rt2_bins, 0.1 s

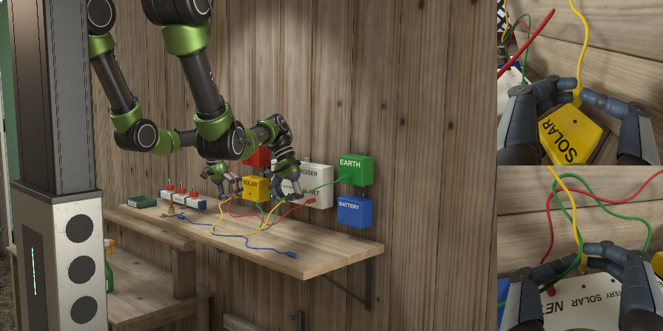R 592 -28 92, 9 16 -98, -3 99 16, 3, tips 0 -8 124, 12 11 130, -12 14 131. L 590 218 63, 7 -67 -74, 1 74 -67, 3, tips 0 8 123, 12 -12 130, -12 -14 130. Base. Camera -603 -1251 499, 64 75 -17, 76 -65 -1

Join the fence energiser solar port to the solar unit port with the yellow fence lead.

0 132 128 127 128 128 128 255 128 128 128 128 128 128 128 128 128 132 128 127 128 128 131 255 128 128 128 128 128 128 128 128 128 128 128 128
